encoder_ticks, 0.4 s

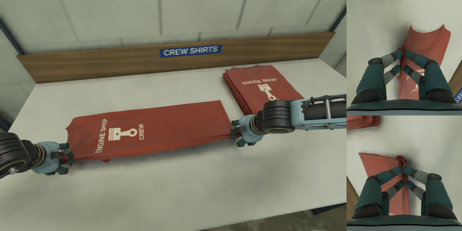R joints -41 119 13 128 59 -41 -107, 445 -300 67, 42 0 -91, -91 0 -42, 0, tips 18 -11 128, 19 6 126, -19 10 130, -19 -7 131. L joints 86 82 -106 130 -126 60 58, 438 300 68, 42 0 -91, 91 0 42, 1, tips 18 8 130, 19 -10 131, -19 -14 130, -19 4 130. Torso joints 679. Base. Head -9 49. Camera 130 -12 576, 65 -10 -75, -15 -99 0
1586,3399,2195,3508,2715,1584,834,0,18,-11,128,19,6,126,-19,10,130,-19,-7,131,3025,2985,838,3529,615,2731,2713,1,18,8,130,19,-10,131,-19,-14,130,-19,4,130,679,0,0,2048,1949,2603

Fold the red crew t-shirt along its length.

1592,3377,2169,3530,2683,1576,845,0,18,10,116,19,-21,106,-19,-29,101,-19,33,99,3007,3007,829,3552,599,2723,2719,0,18,-20,112,19,32,98,-19,25,102,-19,-34,98,679,0,0,2048,1949,2603
